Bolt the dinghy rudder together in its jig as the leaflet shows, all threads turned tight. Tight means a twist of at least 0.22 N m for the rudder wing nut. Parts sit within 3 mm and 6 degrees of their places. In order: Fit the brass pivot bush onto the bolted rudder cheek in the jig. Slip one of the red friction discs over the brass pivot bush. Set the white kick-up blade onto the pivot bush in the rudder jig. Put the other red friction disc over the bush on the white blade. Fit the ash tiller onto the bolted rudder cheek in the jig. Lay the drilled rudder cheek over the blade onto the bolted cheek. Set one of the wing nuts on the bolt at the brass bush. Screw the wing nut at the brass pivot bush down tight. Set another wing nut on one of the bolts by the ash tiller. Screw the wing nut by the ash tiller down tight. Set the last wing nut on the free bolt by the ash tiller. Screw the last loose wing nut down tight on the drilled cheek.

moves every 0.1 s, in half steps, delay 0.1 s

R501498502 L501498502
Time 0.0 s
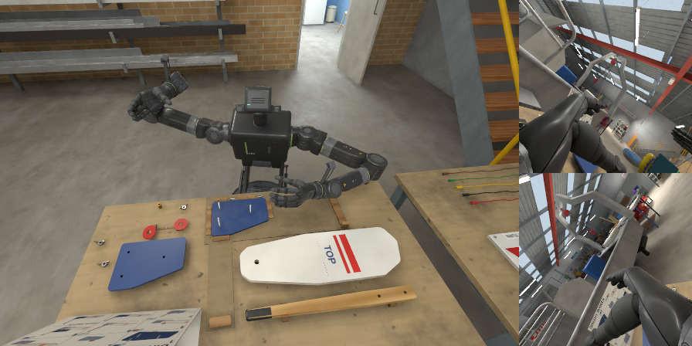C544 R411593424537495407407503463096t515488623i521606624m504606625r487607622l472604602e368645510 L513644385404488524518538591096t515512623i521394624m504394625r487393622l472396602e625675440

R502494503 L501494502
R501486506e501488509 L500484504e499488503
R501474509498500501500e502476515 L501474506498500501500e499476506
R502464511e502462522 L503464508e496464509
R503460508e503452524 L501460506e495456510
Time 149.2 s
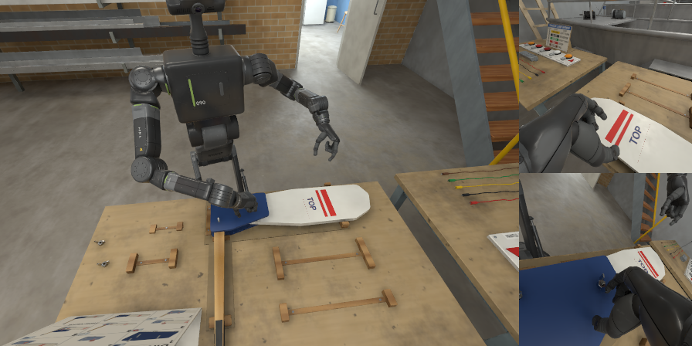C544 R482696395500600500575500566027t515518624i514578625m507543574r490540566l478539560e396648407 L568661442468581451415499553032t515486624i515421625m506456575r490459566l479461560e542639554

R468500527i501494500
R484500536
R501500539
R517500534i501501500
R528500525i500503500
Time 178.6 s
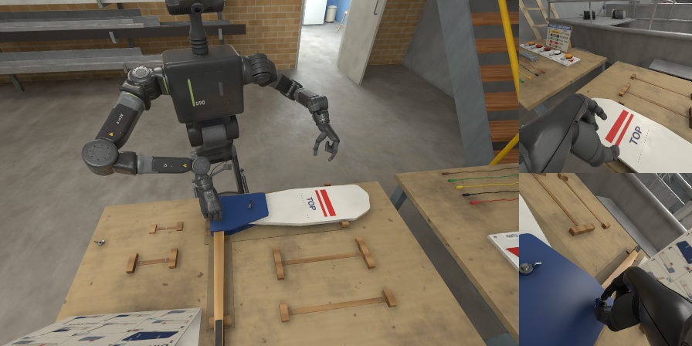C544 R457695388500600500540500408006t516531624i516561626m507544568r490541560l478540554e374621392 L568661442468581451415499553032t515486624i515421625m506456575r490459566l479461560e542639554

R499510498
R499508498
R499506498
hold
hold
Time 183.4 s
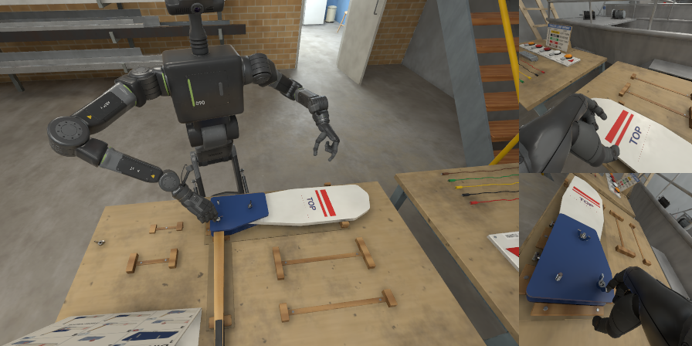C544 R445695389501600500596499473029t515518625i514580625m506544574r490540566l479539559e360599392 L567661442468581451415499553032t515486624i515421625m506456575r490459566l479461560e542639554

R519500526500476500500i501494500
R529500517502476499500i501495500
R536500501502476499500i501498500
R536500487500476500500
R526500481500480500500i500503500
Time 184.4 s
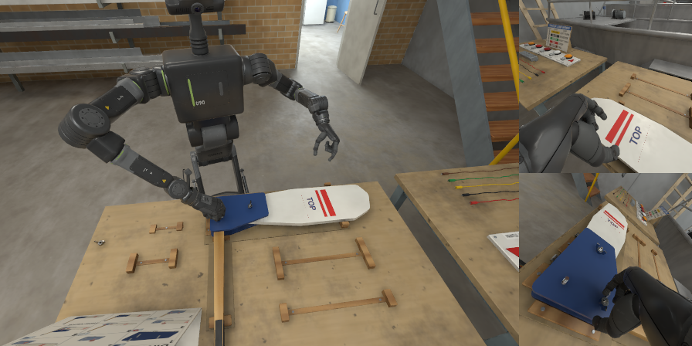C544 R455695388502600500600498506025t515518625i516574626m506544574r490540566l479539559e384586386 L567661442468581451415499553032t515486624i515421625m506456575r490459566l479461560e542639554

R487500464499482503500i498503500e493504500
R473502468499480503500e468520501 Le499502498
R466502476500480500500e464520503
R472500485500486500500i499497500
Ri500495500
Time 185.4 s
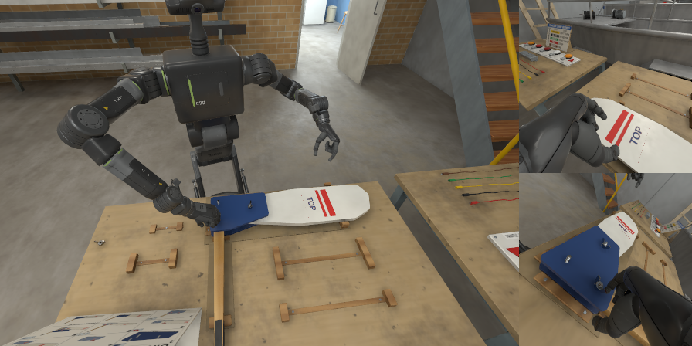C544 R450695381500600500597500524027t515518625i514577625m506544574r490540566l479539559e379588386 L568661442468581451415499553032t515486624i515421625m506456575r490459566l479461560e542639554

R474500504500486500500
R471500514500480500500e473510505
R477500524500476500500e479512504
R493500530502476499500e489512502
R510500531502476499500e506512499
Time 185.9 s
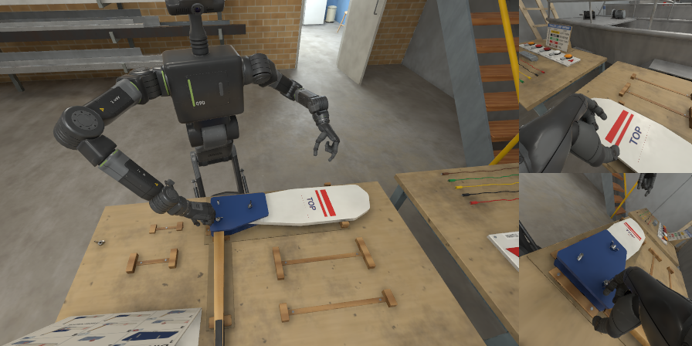C544 R445696384500600500592500538025t515518625i515572625m506543574r490540566l479539559e375590387 L567661442468581451415499553032t515486624i515421625m506456575r490459566l479461560e542639554

R525502525500476500500i501501500e518520496
R537498514500474500500e527518495
R541498498500476500500i500505500e532528494
R542498484500476500500i499506501e533526496
R533500470500478500500i499507501
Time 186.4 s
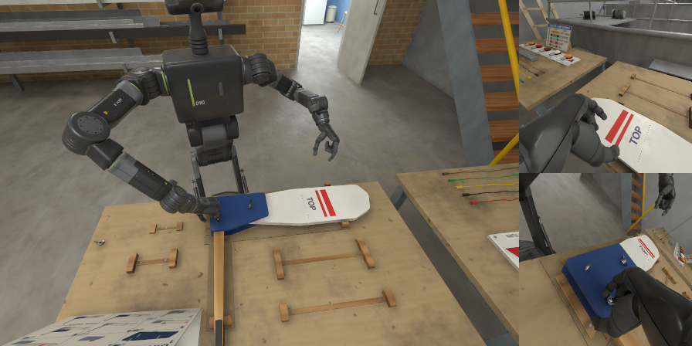C544 R452696388500600500582500557023t515518625i516570625m506544574r490540566l479539559e381596386 L567661442468581451415499553032t515486624i515421625m506456575r490459566l479461560e542639554

R521500461500482500500
R504500457500490500500i498505500
R490500457
R473500468
R463500478i499497500
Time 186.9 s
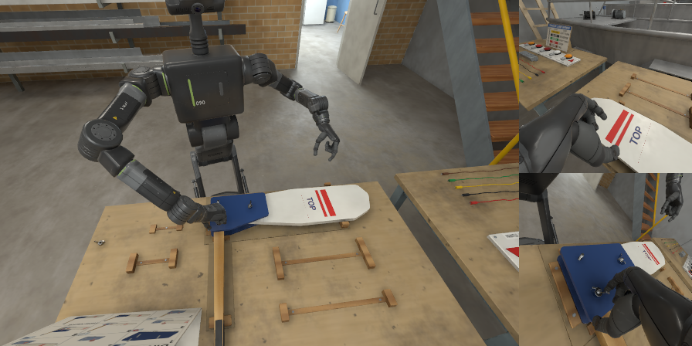C544 R455696380500600501575500566029t515518625i514581626m506544574r490540566l479539559e384600386 L568661442468581451415499553032t515486624i515421625m506456575r490459566l479461560e542639554

R459500495i500494500
R462500512i501492500e459502506
R469498526i502491500e458502508
R480500536i502493499
R497500540i502495499
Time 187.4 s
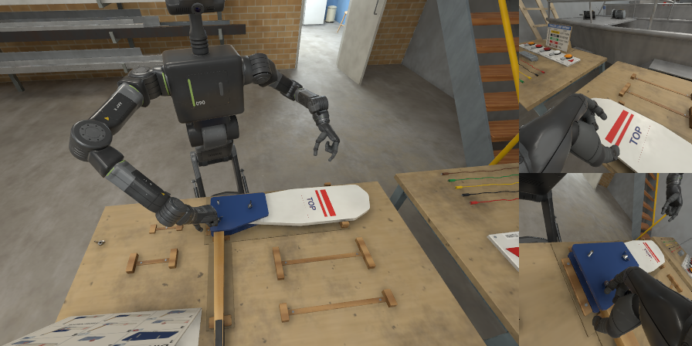C544 R447696381500600500575500566026t515518625i514574625m506543574r490540566l479539559e376600387 L567661442468581451415499553032t515486624i515421625m506456575r490459566l479461560e542639554

R514500538
R527500528i501501500
R535500514i500504501
R536500497i500505501
R533500482i499507501
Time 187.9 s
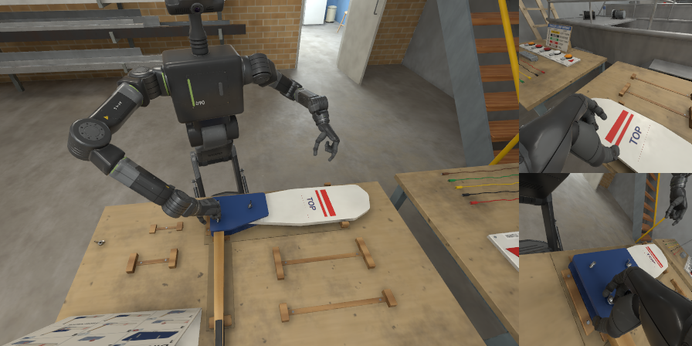C544 R452696388500600501575500566023t515518625i516570625m506543574r490540566l479539559e380600386 L567661442468581451415499553032t515486624i515421625m506456575r490459566l479461560e542639554

R523500469
R512498462i498506501
R496498460
R480500463
R467500473i499498500
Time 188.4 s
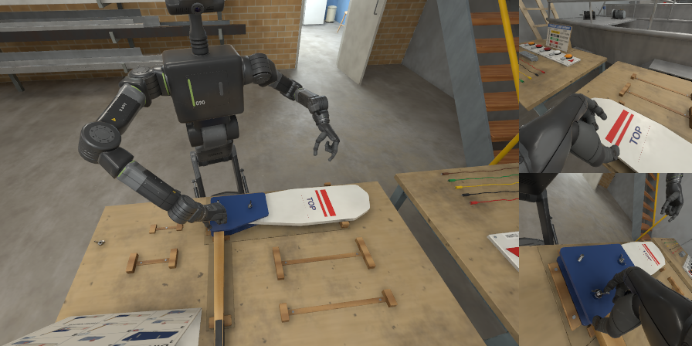C544 R456696381500600501575500566029t515518625i515580626m506544574r490540566l479539559e383602386 L568661442468581451415499553032t515486624i515421625m506456575r490459566l479461560e542639554

R459500488i500495500
R461500505i500493499
R466500521i501492499
R477500524i501492499
Ri502494500
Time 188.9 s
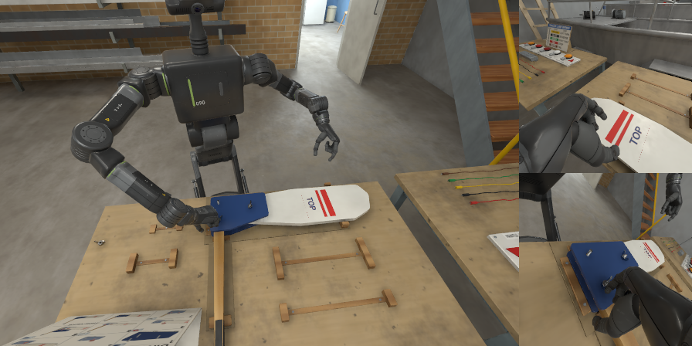C544 R448696380500600500575500566027t515518625i514576625m506543574r490540566l479539559e376601387 L567661442468581451415499553032t515486624i515421625m506456575r490459566l479461560e542639554

R497490511
R505474508
R518472514i501501500
R534482521i500503500
R543494527i499503500
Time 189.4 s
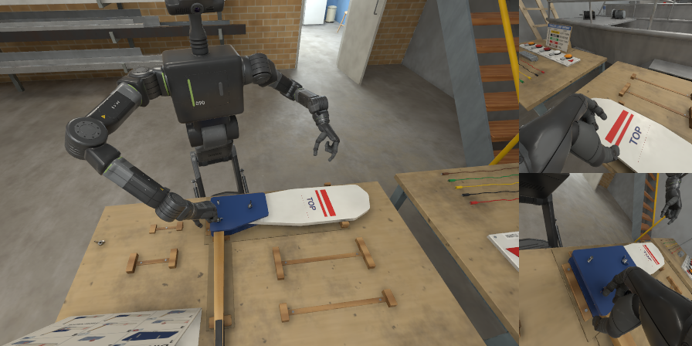C544 R449692383500600501575500566025t515518625i516572625m506544574r490540566l479539559e378598387 L567661442468581451415499553032t515486624i515421625m506456575r490459566l479461560e542639554

R544498525
R531500516
R513500506i500501500
R500498500499500498500
R497498499
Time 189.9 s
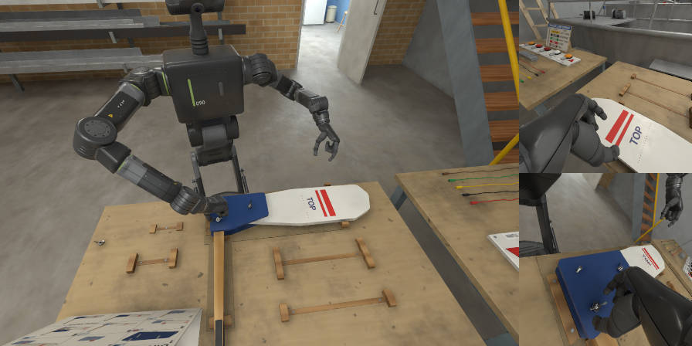C544 R457692388500600501575500566026t515518625i515575625m506544574r490540566l479539559e383597386 L568661442468581451415499553032t515486624i515421625m506456575r490459566l479461560e542639554

Rt500501500
R498502501t500507500i500494500
R498508501t500512500i500489500
R497512499t500505499i500496500r500500499
R498512497t501506499i501494499m500500497r500500497l500500498
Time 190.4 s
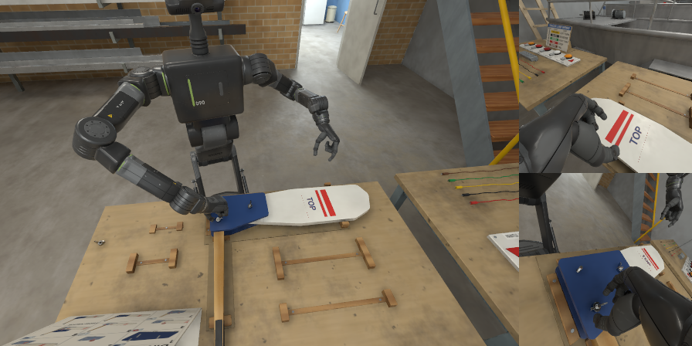C544 R457693388500600500575500566015t515526625i515568625m506544574r490540566l479539559e383598386 L568661442468581451415499553032t515486624i515421625m506456575r490459566l479461560e542639554

R497512499t500503500i500497500m500500501r499500500l500500501
R497512499t500502500i500497500m500500501l500500501
R497508499t500503499i500496499m500500499r500501499l500501499
Rt500499500i499500500m500500501r500500501l501500500
Rt500503499i500497499m500500499r500500499l501500499
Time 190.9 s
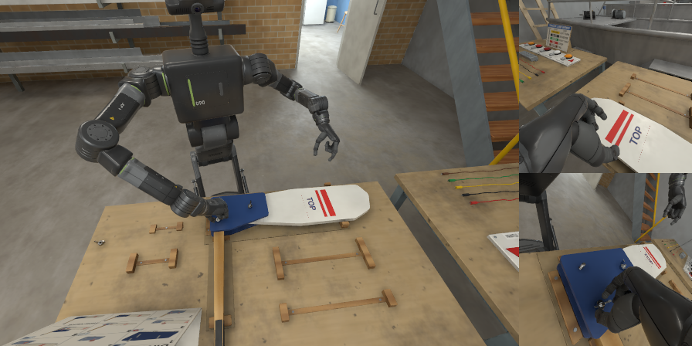C544 R457696388500600500575500566007t515531624i515563625m506543573r490540565l479539559e383600386 L568661442468581451415499553032t515486624i515421625m506456575r490459566l479461560e542639554

Rt500499501i500501501m500500502r500500501l500500501
Rt500501500i500499500m500500501
Rt500503499i500497499m500500498r500500498l500500498e506492499
Rt500501500i500499500m500501500r500500501l501500500e517482497
Rt500504499i500496499m500500498r500500499l501500499
R499500498500516500500m500500497r500500497l500501498e506478499
R499500498500542500500t500497501i500502501m500500501r500500501l500500501
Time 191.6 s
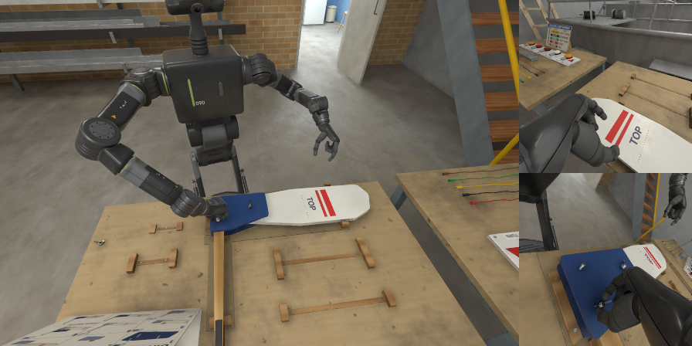C544 R457696388500600500576500565004t515533623i516561624m506544572r490540565l479539558e385597386 L568661442468581451415499553032t515486624i515421625m506456575r490459566l479461560e542639554

R497498499500562500500
R497498499500570500500t500496501i499504501m500500502r500500502l500500502
R497498499499560498500t500497501m500500501r500500501l500500501
R498500501499540498500m500500501
R499500498500526500500t502499500
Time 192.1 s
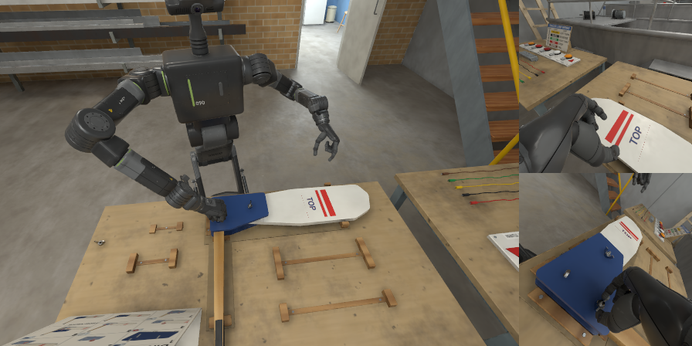C544 R457696388500600500598500521010t514528625i515564625m506543574r490540566l479539559e383589386 L567661442468581451415499553032t515486624i515421625m506456575r490459566l479461560e542639554

R499500498500520500500t502501500
R499498498500518500500t503501500
R499498498500518500500t503502500i500499500
R502498499499518498500
R499498498499520498500t502503499i499499500e500498500
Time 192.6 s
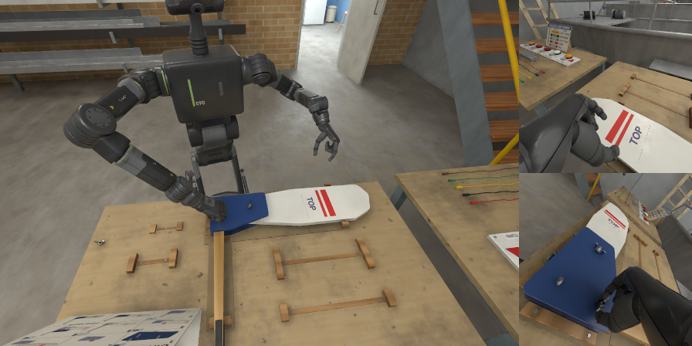C544 R457696388500600500600500503011t514528625i515564625m506544574r490540566l479539560e385587386 L567661442468581451415499553032t515486624i515421625m506456575r490459566l479461560e542639554

R497498499500536500500t503503499e488510500
R497500499501558502500t503504499
R497500499501568502500
R499500498500570500500
R499498498500572500500t504504500
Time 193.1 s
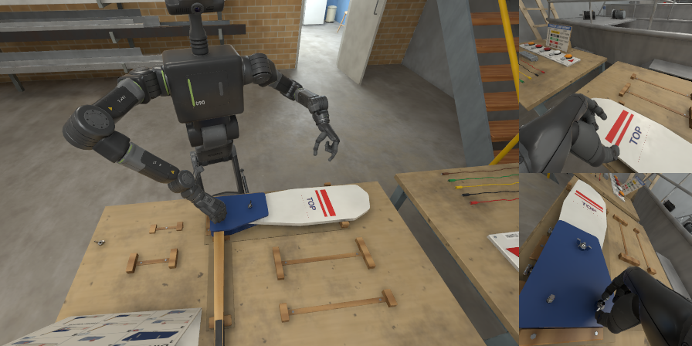C544 R457696388500600500592500461011t514528624i515564626m506544574r490540566l479539560e383591386 L567661442468581451415499553032t515486624i515421625m506456575r490459566l479461560e542639554

R499498498500572500500e489554502
R498500497497572499500t505505499e483576506
R496500498498572501500t507506499e491580508
R495500496500572500500t508506499
R495500496500570500500t509506499
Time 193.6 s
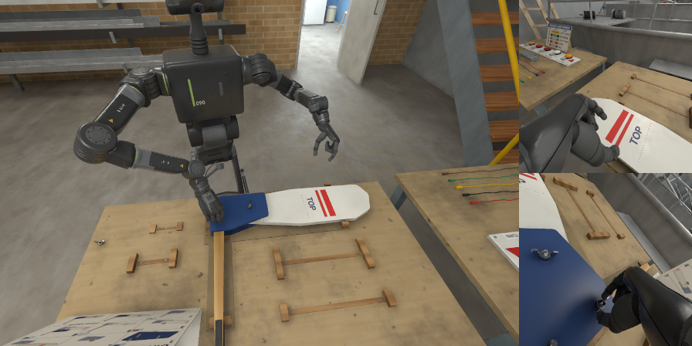C544 R457696388501600500551500414011t511528624i516565626m506544574r490540566l479539560e381607387 L567661442468581451415499553032t515486624i515421625m506456575r490459566l479461560e542639554

R495500496498556501500t510506499i498498499e536528501
R495500496499540503500t512506499
R495500496499530503500t513507499i498497499
R493500497501526502500t515507499i498497499
R493500497500526500500
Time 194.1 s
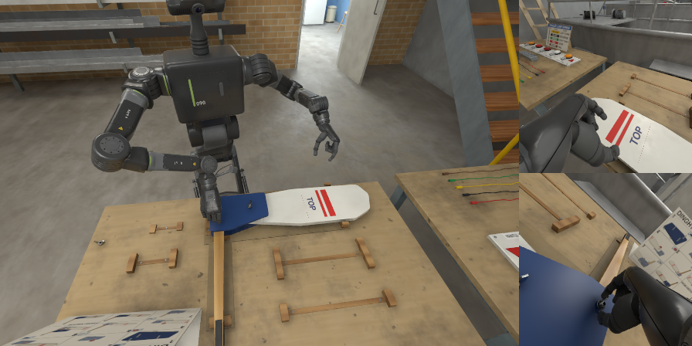C544 R458696388501600500515500401011t509528624i517565626m506544574r490540566l479539560e387613388 L568661442468581451415499553032t515486624i515421625m506456575r490459566l479461560e542639554

R493500497498526501500t517508499
R497498499500496500500t517508498i497496499
Rt518509498
Rt519509498
Ri497495498
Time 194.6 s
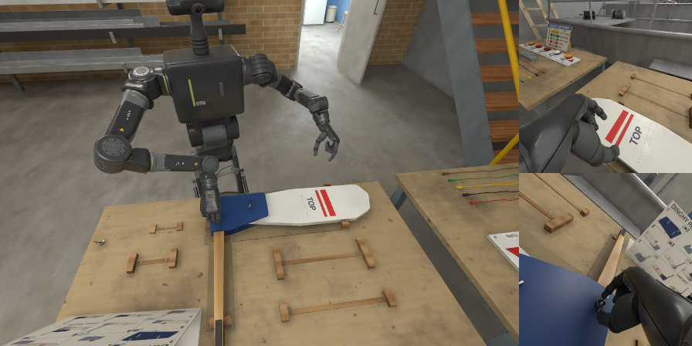C544 R458696388502600500512500401010t511529624i516565626m506544574r490540566l479539560e387614388 L567661442468581451415499553032t515486624i515421625m506456575r490459566l479461560e542639554

Rt519509497
R499498498501502502500t520506497i497497498
R499498498500488500500t521500497i496503498
R499496498500474500500t521499498i496504499e486482497
R499490498500466500500t521499498i496505499
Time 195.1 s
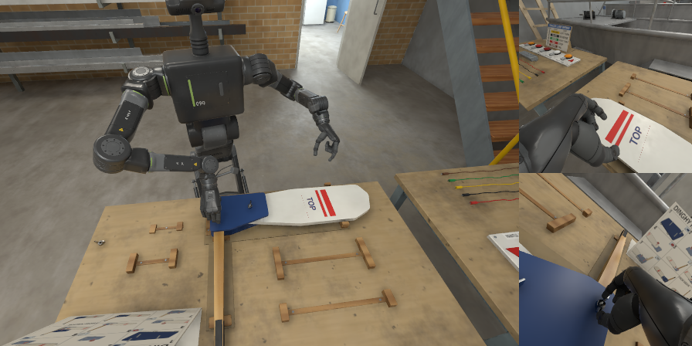C544 R458696388501600500519500402012t514528623i515566624m506544574r490540566l479539560e385612388 L568661442468581451415499553032t515486624i515421625m506456575r490459566l479461560e542639554

R499480498500466500500t519498499i496507500
R491462496500468500500i496505500e469452496
R476452496500474500500t494497502i500502501
R443462491500490500500t485497502i501500501
R407486487501506502500t484497502
